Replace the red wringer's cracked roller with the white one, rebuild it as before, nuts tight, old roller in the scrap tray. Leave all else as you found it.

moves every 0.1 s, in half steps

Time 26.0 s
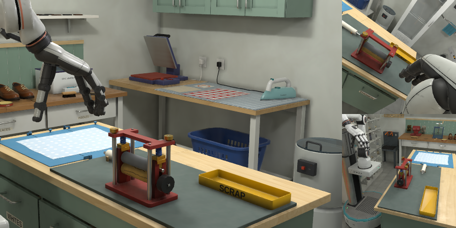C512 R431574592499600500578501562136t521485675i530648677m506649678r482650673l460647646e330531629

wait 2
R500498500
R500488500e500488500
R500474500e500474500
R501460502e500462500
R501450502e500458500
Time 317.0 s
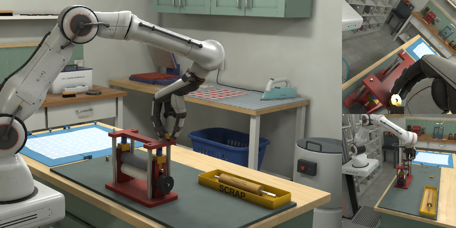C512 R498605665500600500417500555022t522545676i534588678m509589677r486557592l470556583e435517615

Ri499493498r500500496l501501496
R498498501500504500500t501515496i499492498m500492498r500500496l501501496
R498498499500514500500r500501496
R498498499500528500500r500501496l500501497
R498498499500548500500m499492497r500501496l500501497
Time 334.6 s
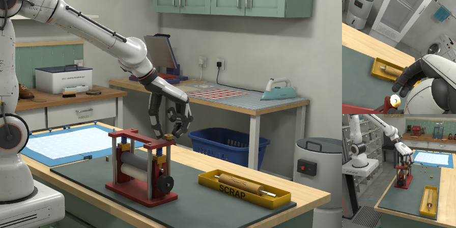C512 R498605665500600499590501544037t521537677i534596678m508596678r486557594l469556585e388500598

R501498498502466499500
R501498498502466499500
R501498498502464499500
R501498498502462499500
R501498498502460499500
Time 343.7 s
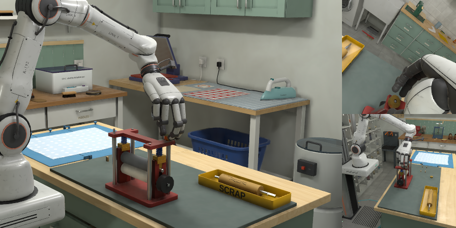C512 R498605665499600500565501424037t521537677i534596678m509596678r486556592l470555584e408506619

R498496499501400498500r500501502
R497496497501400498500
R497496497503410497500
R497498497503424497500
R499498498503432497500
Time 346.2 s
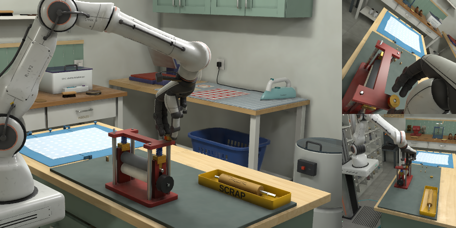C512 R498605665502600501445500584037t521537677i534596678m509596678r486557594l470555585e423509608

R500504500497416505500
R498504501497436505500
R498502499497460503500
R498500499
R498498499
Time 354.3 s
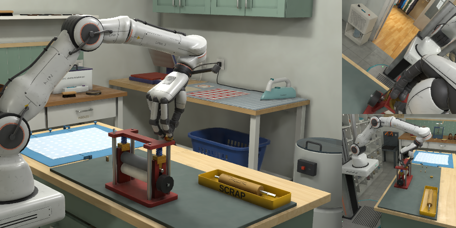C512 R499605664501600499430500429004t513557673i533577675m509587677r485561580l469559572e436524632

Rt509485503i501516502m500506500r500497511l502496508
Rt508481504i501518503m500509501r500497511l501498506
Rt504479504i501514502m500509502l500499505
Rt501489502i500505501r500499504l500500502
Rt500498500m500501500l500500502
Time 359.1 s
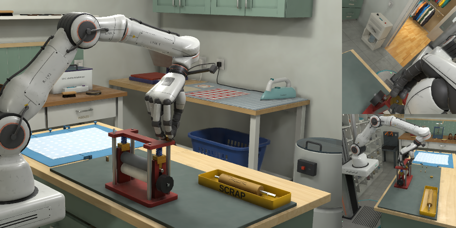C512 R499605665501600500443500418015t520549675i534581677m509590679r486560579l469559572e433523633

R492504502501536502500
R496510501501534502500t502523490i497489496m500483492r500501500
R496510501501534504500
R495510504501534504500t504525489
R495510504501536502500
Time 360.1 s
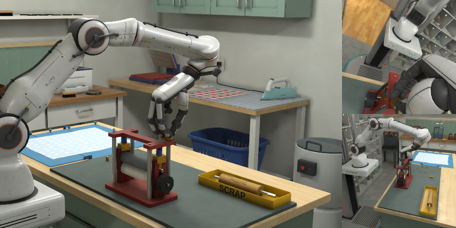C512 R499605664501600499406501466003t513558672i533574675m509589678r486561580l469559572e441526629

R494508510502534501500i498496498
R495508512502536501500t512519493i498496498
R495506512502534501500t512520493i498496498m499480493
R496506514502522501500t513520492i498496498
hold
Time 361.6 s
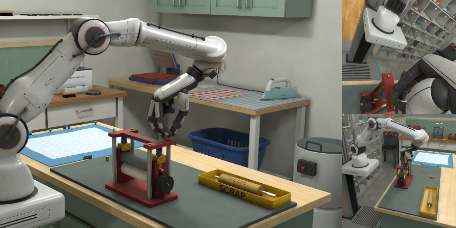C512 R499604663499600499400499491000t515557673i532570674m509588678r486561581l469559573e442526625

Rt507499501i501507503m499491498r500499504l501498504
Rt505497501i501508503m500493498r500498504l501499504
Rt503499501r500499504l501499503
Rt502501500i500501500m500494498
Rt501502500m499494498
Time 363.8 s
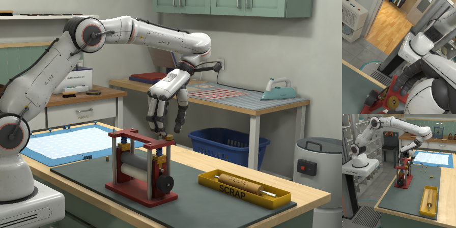C512 R499603665500600500426500433042t521535677i534598678m509599678r486557594l470555585e437525632

R498484501498470499500
R498464501498484501500
R497454505500486500500
R497458511500478500500
R496476524498462501500
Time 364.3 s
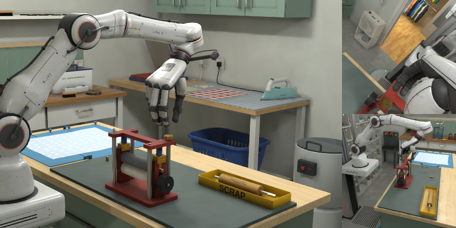C512 R499593667500600500443500418042t521535677i534598678m509599678r486557594l470555585e434523633

R498498536498444499500
R497516542499434498500
R496520547500428500500
R494522547500424500500
R495522549501422498500
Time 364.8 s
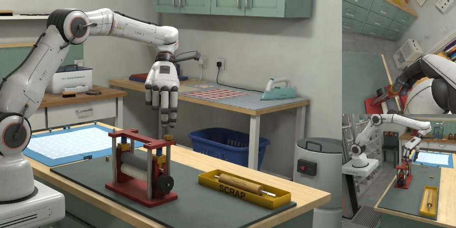C512 R498598679499600499504499400042t521535677i534598678m509599678r486557594l470555585e425520637

R496520547503424497500
R497520549501424498500
R497520549501426498500
R497520549504424499500
R496520547504424499500
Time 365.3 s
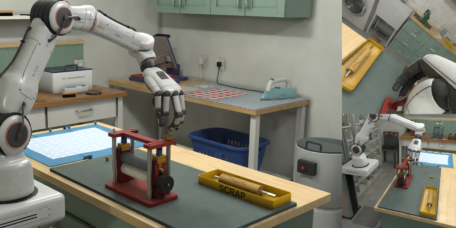C512 R498604693499600498569499428042t521535677i534598678m509599678r486557594l470555585e414513634

R498520544504426499500
R496520547504424499500
R498520546504424499500
R496520547504424499500
R496520547506424498500
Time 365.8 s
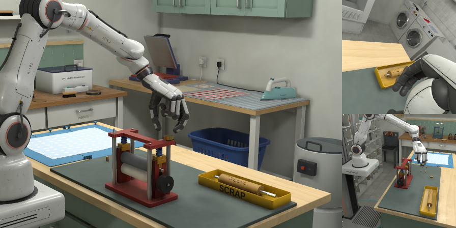C512 R497611706499600497600500491042t521535677i534598678m509599678r486557594l470555585e408509628

R498518544506426498500
R498520544504426499500
R499518542504432501500
R499516535506442500500
R502510529506454498500
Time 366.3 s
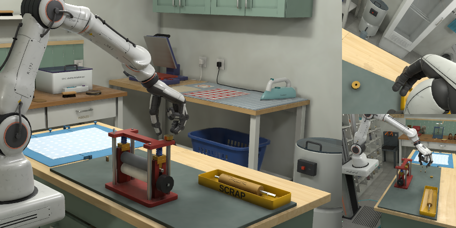C512 R496616718500600498586501551042t521535677i534598678m509599678r486557594l470555585e410509625

R500508523504460501500
R500508521504462501500
R501510518504466501500
R501508518504468501500
R501508518504468501500
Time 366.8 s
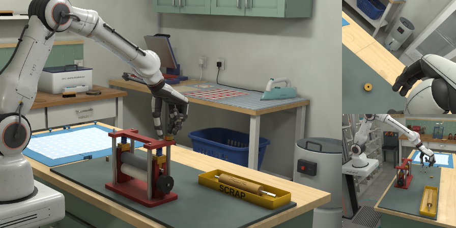C512 R496619724501600498563501577042t521535677i534598678m509599678r486557594l470555585e415511627

R502508520504466501500
R500508523502466501500
R500512523502462501500
R499512525502458501500
R500512529502452501500
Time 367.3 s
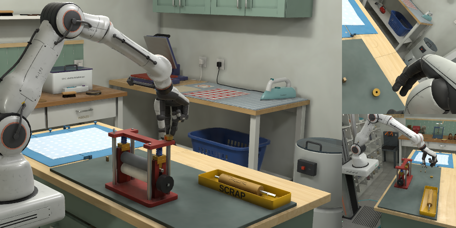C512 R496622731501600498530501595042t521535677i534598678m509599678r486557594l470555585e422515632

R499514535502444501500
R501520539503438503500
R500526544503432503500
R499542542503432503500
R498560536501440504500
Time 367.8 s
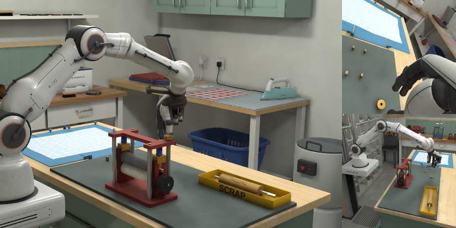C512 R495631742501600499471501596042t521535677i534598678m509599678r486557594l470555585e437532643

R499578525501456504500
R498588515502474501500
R499578504502488501500
R500558500
R501530498
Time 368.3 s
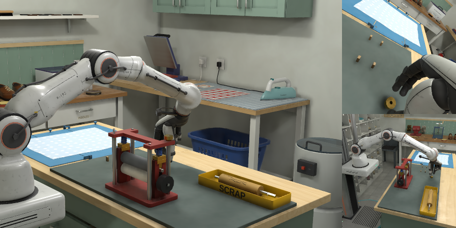C512 R495650746500600499454501589042t521535677i534598678m509599678r486557594l470555585e445551651

hold
hold
hold
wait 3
R498498501
hold
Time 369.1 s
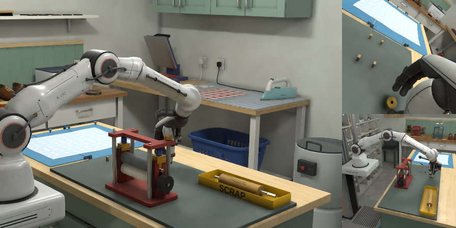C512 R495650746500600500454500589042t521535677i534598678m509599678r486557594l470555585e445551652

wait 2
R499498498t500501500i500499500m500499500
R499502498
R498508501m500499500
R498510501
R499510498
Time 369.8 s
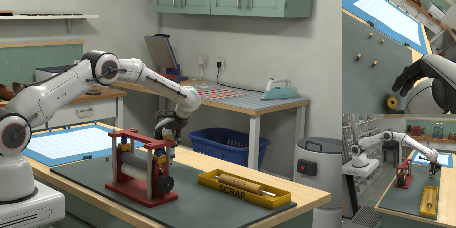C512 R495652746500600499454500589040t521536677i534597678m509598678r486557594l470555585e445552652

R499508498
R499508498
R499506498
R499506498
R499506498
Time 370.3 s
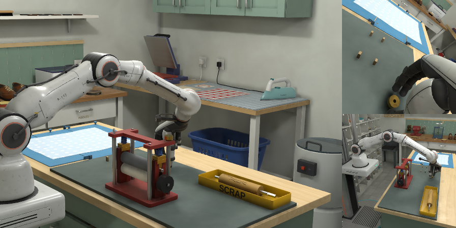C512 R495655746500600499454500589040t521536677i534597678m509598678r486557594l470555585e446553652

R498506499
R498506499
R499506498
R499506498
R499506496
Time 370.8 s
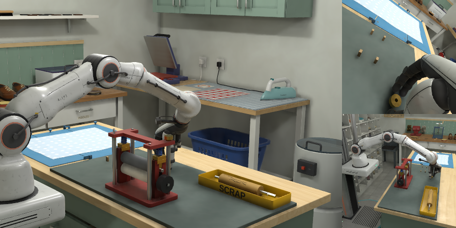C512 R495657746500600499454500589040t521536677i534597678m509598678r486557594l470555585e446554653

hold
R499498498
hold
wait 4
Rt500503500i500496500m500496500
R498498499t500508500i500491500m500491500
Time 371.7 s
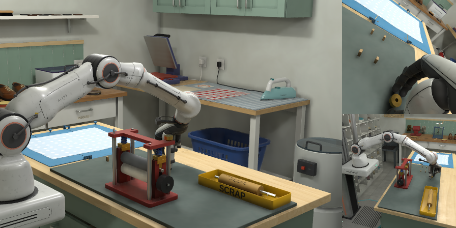C512 R495657746500600499454501589037t521537677i534595678m509595678r486557594l470555585e446554653

Rt500512500i500488500m500488500
Rt500512500i500489500m500489500
Rt500504500i500494500m500494500
Rt500504499i499498499m500498499
Rt501511496i498496498m500496497r500501497l501501497
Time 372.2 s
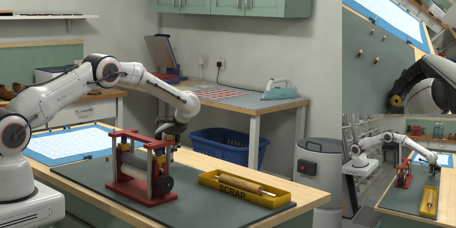C512 R495657747500600499454501589021t521543677i534586679m509586679r486557593l470555584e446554653

Rt502518494i498493497m499493496r500500496l501501496
R499494498t502518494i499491497r500500496
R499478498t501518495i499490497m500491497r499500496l501501496
R499454498r499500496
R499428498m500491496r500501496l501501497
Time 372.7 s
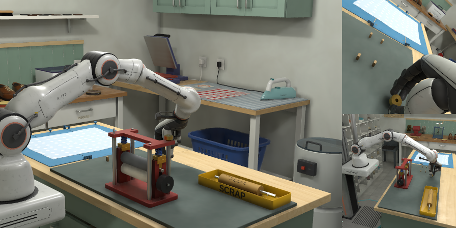C512 R495651747500600500454500589019t522545676i534585678m509586678r486557587l470557578e445552652

R499412496r500501496l500501497
R496406493500498500500
R492406488500496500500r500501496l500501497
R484406480500492500500
R477408469500488500500r500501497l500501497
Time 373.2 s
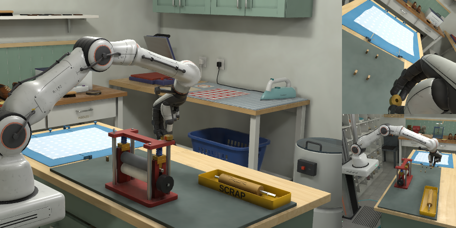C512 R493626743501600501450500587019t521545676i534585678m509585678r486559581l469559574e441541648

R467416455498484501500r499502498
R460426445499482502500
R450436433499476502500
R446448424496472501500
R440456417497470503500
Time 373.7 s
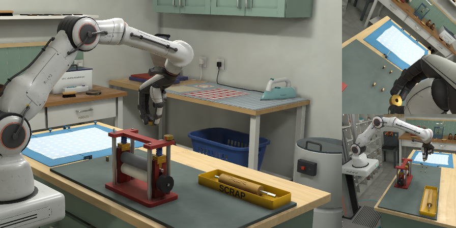C512 R481609727502600501433500575019t521545676i534585678m509585678r486560580l469559572e432525638

R437464416497470503500
R436468412497468503500
R434468412497468503500
R434468412497468503500
R435468414495468504500
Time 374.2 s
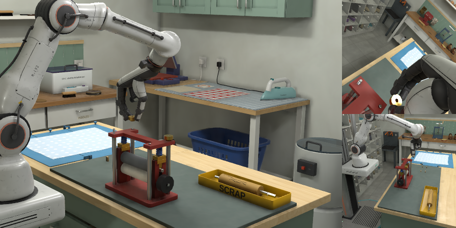C512 R464600704502600502415500553019t521545676i534585678m509585678r486560580l469559572e420512625

R437468414495470504500
R443474420497472503500
R453490434497476503500
R469510457495484504500
R483526476495492504500
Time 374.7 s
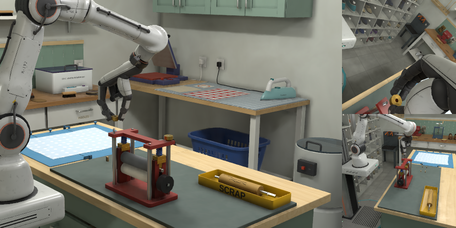C512 R452597687501600501406501534019t521545676i534585678m509585678r486560580l469559572e409505616

R493532490497496503500
R496522495
hold
hold
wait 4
R501500496
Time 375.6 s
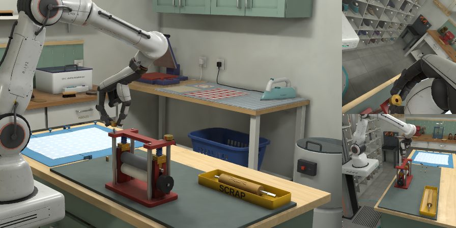C512 R451601686500600500406500533019t521545676i534585678m509585678r486560580l469559572e410506617

hold
hold
hold
R498498499
R496498501499500498500
R497500503
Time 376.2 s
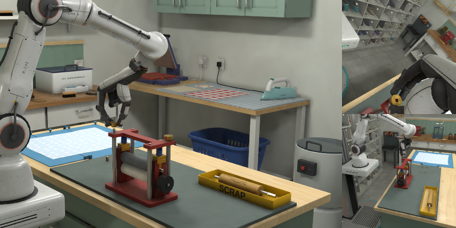C512 R451601686501600500406501533019t521545676i534585678m509585678r486560580l469559572e410506617

hold
R499502498
R499504496
R499506496
R499508498
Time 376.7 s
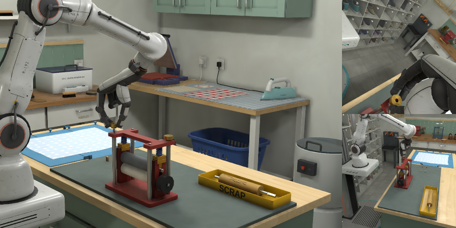C512 R451603687501600500406501533019t521545676i534585678m509585678r486560580l469559572e410506617

R499508498
R499508498
R499506498
R499506498
R499506498
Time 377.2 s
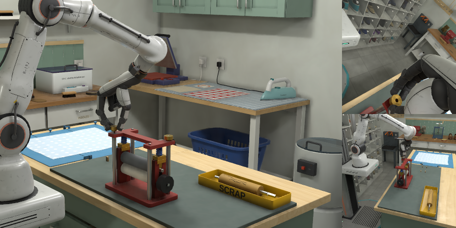C512 R451605687501600500406501533019t522545676i534585678m509585678r486560580l469559572e411506617

R499506498
hold
R499498498
hold
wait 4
R500500500500512500500
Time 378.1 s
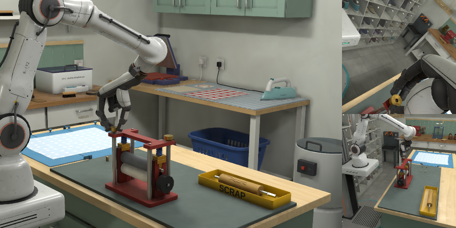C512 R451606686501600500406501534019t522545676i535585678m509585677r486560580l469559572e411506618

R502500499501526502500
R502498499502542501500
R502498499502560499500
R499498498501582498500
R499498498501596498500
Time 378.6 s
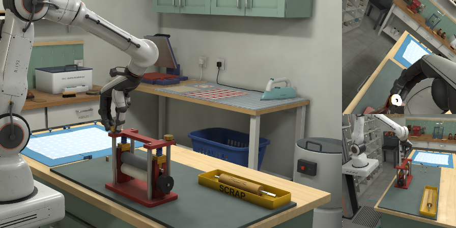C512 R451606686500600499439501579019t522545676i535585678m509585677r486560580l469559572e402503609

R501498498502596499500t500517495i497490497m500493498r500501499
R501498498503590497500
R499498498503580497500
R499498498501568498500
R499498498499562498500
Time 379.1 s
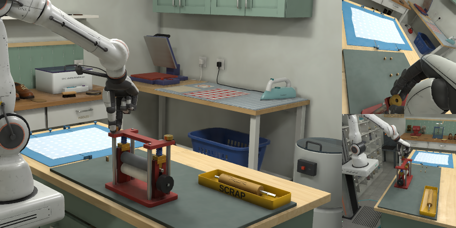C512 R451606686499600499511501599019t521545676i534585678m509586678r486561579l469559572e382501594

R499498498499554496500
R499498498501546496500
R499498498501542498500
R500498500500538500500
R500498500500536500500
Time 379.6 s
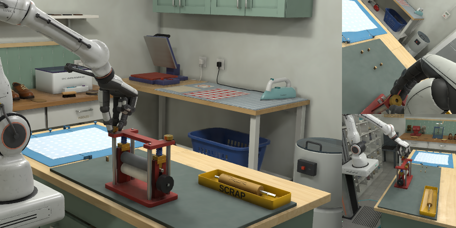C512 R451606687499600500551500586019t521545676i534585678m509586678r486561579l469559572e375502586

R499498498499534498500
R499498498500532500500
R500498500500532500500
R500498500498536501500
R499498498498536501500
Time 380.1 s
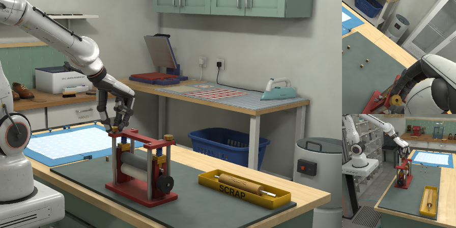C512 R451606687500600500575500566019t520545676i534585678m509586678r486561579l469559572e375502582

R499500498500540500500
R498500499500546500500
R498500499498554501500t502517495m499491496
R498500501498566501500
R498500501498576501500
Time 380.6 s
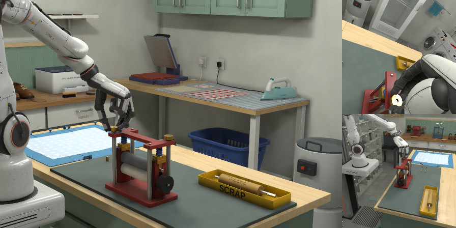C512 R451606687501600501598499521019t520546676i534585678m508586678r486561579l469559572e381501586

R498500499499588502500
R498500499499598502500
R498502499497604503500
R498502499497604503500
R498502499497604503500
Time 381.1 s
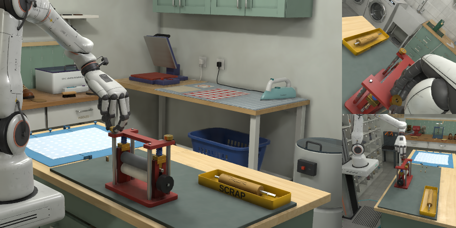C512 R452606687502600501576499435019t520546676i534585678m508586678r486561579l469559572e391502611

R498502499497604505500
R498502499499606504500
R498502499499604504500
R498502499501606504500
R498502499502606506500
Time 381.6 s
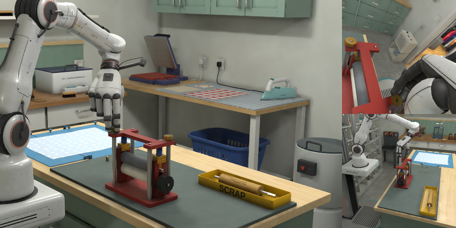C512 R452606687502600500487500401019t521546676i534585678m508585678r486561579l469559572e404510632

R498502499502602506500
R498502501503604503500
R498502501503604503500
R498502499503604503500
R500500500505584503500
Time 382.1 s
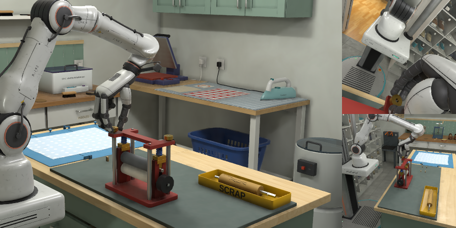C512 R452606686501600498411500453019t521545676i534585678m508585678r486561579l469559572e415513632

R500500500505564503500
R498500501505538503500
hold
hold
R500500500502496499500t501513496i498491497m500494497
